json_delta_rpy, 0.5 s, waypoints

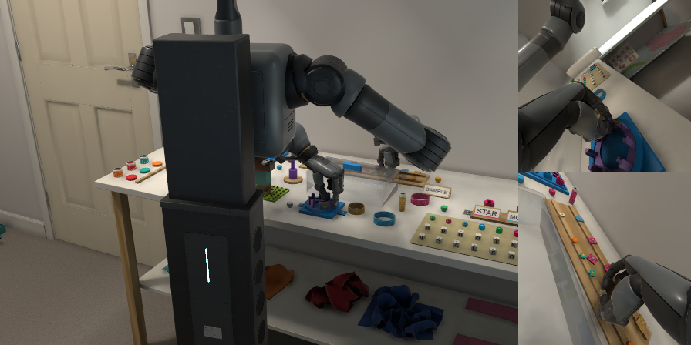R 550 -338 17, 0 1 -100, 93 38 0, 2, tips 17 32 107, 25 58 109, 6 44 74, -13 40 66. L 260 -209 40, -8 -20 -98, 25 94 -21, 0, tips 17 -36 124, 24 -55 125, 6 -45 63, -14 -43 56. Base. Camera -1179 -463 725, 88 29 -38, 30 -95 -3

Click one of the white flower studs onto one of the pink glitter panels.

{"right": {"position": {"x": 0.3, "y": -0.1, "z": 2.5}, "grip": 0.00, "thumb": {"thumb_x": 0.9, "thumb_y": 4.5, "thumb_z": -1.7}, "index": {"index_x": -0.2, "index_y": -7.1, "index_z": -2.4}, "middle": {"middle_x": 0.0, "middle_y": 0.0, "middle_z": -3.0}, "ring": {"ring_x": 0.0, "ring_y": 0.0, "ring_z": -2.5}}, "left": {"position": {"x": -6.6, "y": 7.2, "z": -3.0}, "rotation": {"roll": 0.6, "pitch": 0.0, "yaw": -16.0}, "thumb": {"thumb_x": 3.3, "thumb_y": -11.1, "thumb_z": -3.2}, "index": {"index_x": -1.0, "index_y": 9.8, "index_z": -3.8}, "middle": {"middle_x": 0.0, "middle_y": -0.1, "middle_z": 0.0}, "ring": {"ring_x": 0.2, "ring_y": 0.7, "ring_z": 0.7}}}
